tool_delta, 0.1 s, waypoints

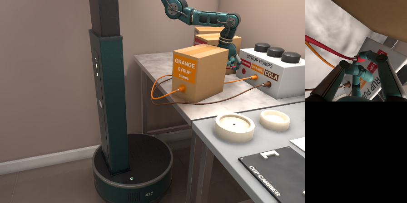R 395 393 1143, 47 84 28, 82 -53 20, 25, tips 0 29 106, 15 9 151, -13 7 150. Base. Camera 1290, 0 45 89, 100 0 0

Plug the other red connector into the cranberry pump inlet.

R501489519498502504486t500501500i480489487m519489488 B500500500
